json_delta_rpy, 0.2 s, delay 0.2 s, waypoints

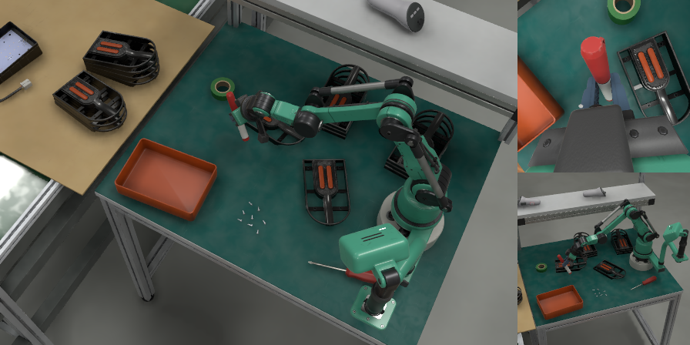R 458 -14 853, 49 -25 -84, -40 -92 4, 15. Camera 28 741 2063, 22 -46 -86, -88 -48 3

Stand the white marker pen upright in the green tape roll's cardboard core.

{"arm": {"position": {"x": 69.2, "y": -71.0, "z": 10.6}, "rotation": {"roll": -6.7, "pitch": -17.1, "yaw": -0.7}, "grip": 0.00}}
